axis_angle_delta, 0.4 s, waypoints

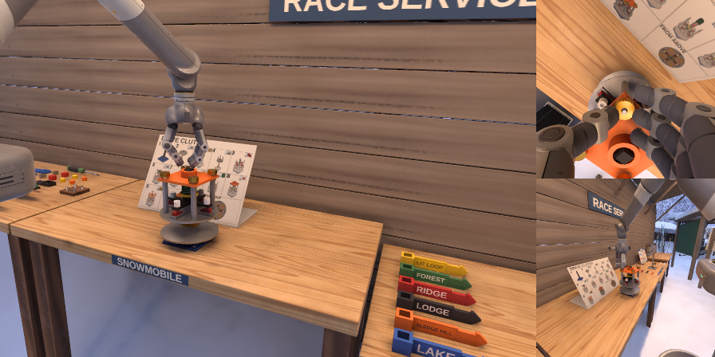R 630 -93 244, 0 -1 -100, 65 -76 0, 15, tips 0 -20 176, 30 18 178, 0 18 178, -30 18 178. Base. Camera -290 -714 496, 90 34 -27, 36 -93 5

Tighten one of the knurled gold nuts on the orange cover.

position: 0.0 0.1 0.0; rotation: 0.01 0.00 1.00 53.2; thumb: 0.0 0.0 0.0; index: 0.0 0.1 0.0; middle: 0.0 0.0 0.0; ring: 0.0 0.0 0.0
base: 0.0 0.0 0.0
